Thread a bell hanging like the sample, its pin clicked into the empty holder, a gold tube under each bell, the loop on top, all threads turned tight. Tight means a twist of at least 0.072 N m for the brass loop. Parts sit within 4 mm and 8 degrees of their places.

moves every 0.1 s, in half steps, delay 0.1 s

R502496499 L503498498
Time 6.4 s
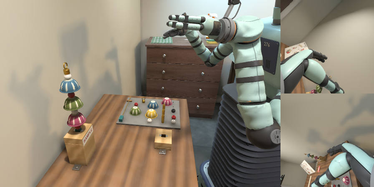C526 R543537512490484402408540503080t513490603i518589604m503590605e619590558 L523509378408489538537507592081t513510603i518411604m503411605e588583356

R503488498e512480514 L504488500e496514550
R506472499501500502500e530444533 L506470499501500502500e494516630
R507458501e539418540 L507454501e504494673
R505454501e536412535 L507452501e515466668
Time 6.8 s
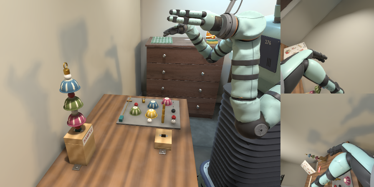C526 R544531512490485402408539503080t513490603i518589604m503590605e624580564 L524504378409489539538507592081t513510603i518411604m503410605e586584379

R503460501e529418527 L503460498e525450649
R499474498e524436521 L498478497e527452628
R497490495e514460517 L493498495e518464600
R498500497e506484510 L494506497499498498500e507484556
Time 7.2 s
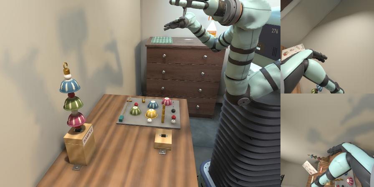C526 R544526512490485402408539503080t513490603i518589604m503590605e629566569 L524498378409489539538508592081t513510603i518411604m503410605e590574406

R499500498499500498500e500498504 Le499494519
Re498500501
hold
Le501502495
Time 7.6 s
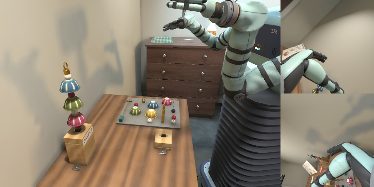C526 R543526512490484402408540503080t513490603i518589604m503590605e629566570 L523499378408490538537508592081t513510603i518411604m503410605e590573409

Le500508472
Le497516451
Le495516443
Le498510460
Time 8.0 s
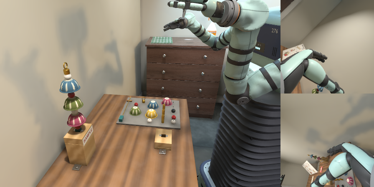C526 R543526512490484402408540503080t513490603i518589604m503590605e630565570 L523499378408490538537508593081t513510603i518411604m503410605e590576400

hold
hold
hold
hold
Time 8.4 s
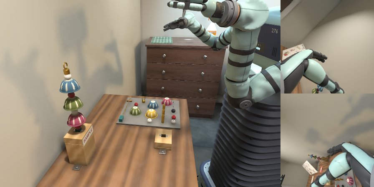C526 R543526512490484402408540503080t513490603i518589604m503590605e630565570 L523499379408489538537508592081t513510603i518411604m503410605e590576399

hold
B504506503
B510519508
B517531514
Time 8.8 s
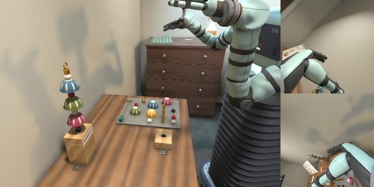C526 R542527509491483402408540502080t513490603i518589604m503590605e626565566 L523498376408489537536509593081t513510603i518411604m503410605e589576394

B521538517
B521538516
B516530513
B509516507
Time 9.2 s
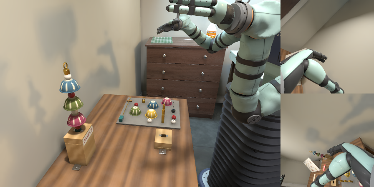C526 R531526482496485401408540498080t513490603i518589604m503590605e614565548 L518500348406490533532507594081t513510603i518411604m503410605e585576375

hold
hold
L503494510500500500500
hold
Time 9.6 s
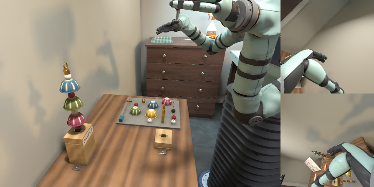C526 R532526485496484401408540497080t513490603i518589604m503590605e614565547 L520498351406489533532508594081t513510603i518411604m503410605e584576374

hold
hold
hold
hold
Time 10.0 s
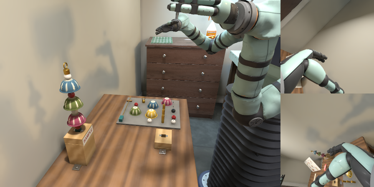C526 R531526483496484401408540497080t513490603i518589604m503590605e614565547 L519499349406489532532507595081t513510603i518411604m503410605e584576374

hold
hold
Rm500498500
Ri498500500m500483498
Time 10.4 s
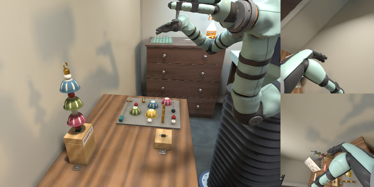C526 R531526484496484401408540497080t513490603i518589604m503589605e614565547 L519499349406489533532508594081t513510603i518411604m503410605e584576374

Ri496500500m500460486
Ri495500500m501452466
Rm502464461
Rm502484470
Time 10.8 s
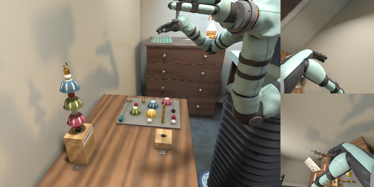C526 R531526484496484401408540497062t513490603i513588604m504540577e614565547 L519499350406489533532508594081t513510603i518411604m503410605e584576374

hold
hold
R502496496495498496500t500501500i500499500 L505498485496498500500e500506472
R503494494489496493500t500506501i500493501m500500499 L508498470490494499500e502512439
